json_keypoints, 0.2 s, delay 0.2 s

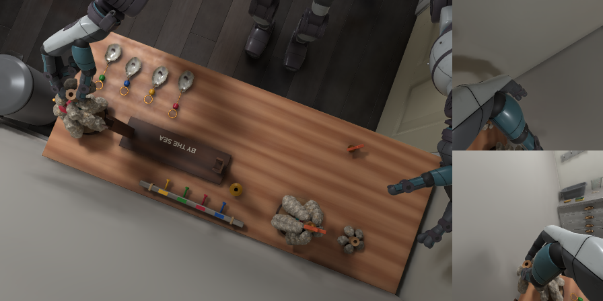R 671 -372 320, 77 18 -61, 23 -97 0, 6, tips 21 41 153, 23 79 154, 9 56 79. L 656 392 333, 83 -54 -14, -49 -82 30, 119, tips 21 14 152, 30 -130 154, 6 -130 154. Base. Camera 730 10 1166, -7 -3 -100, -36 93 0
{"right": {"points": [578.3, -393.7, 392.5, 668.1, -359.0, 319.6, 674.1, -384.1, 319.6], "thumb": [21.1, 41.1, 152.7], "index": [23.3, 78.9, 154.4], "middle": [9.0, 55.7, 78.7]}, "left": {"points": [556.9, 457.5, 349.9, 622.3, 335.3, 353.9, 690.3, 449.4, 312.9], "thumb": [21.4, 13.5, 151.9], "index": [29.9, -129.6, 153.6], "middle": [5.8, -130.1, 154.5]}, "base": [0.0, 0.0, 0.000]}

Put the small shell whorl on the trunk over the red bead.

{"right": {"points": [597.5, -456.2, 356.8, 689.0, -425.8, 284.8, 693.3, -445.3, 284.8], "thumb": [22.3, 50.5, 150.2], "index": [24.1, 69.8, 151.7], "middle": [9.0, 55.8, 78.6]}, "left": {"points": [556.8, 457.4, 350.4, 622.3, 335.2, 354.5, 690.2, 449.4, 313.5]}, "base": [0.0, 0.1, 0.000]}
